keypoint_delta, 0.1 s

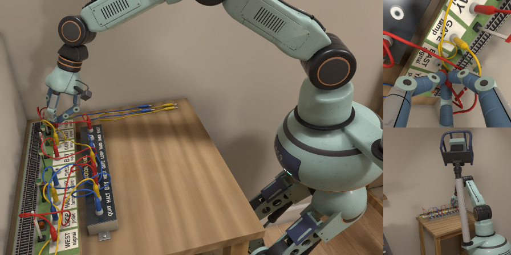R -371 522 835, -35 92 -18, -86 -39 -33, 5, tips 0 -10 145, 9 4 146, -11 5 146. Base. Camera 612, 0 55 83, 100 0 0

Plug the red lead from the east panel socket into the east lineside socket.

R500505500496498498505502502t499510495i479493487m522491486 B500500500
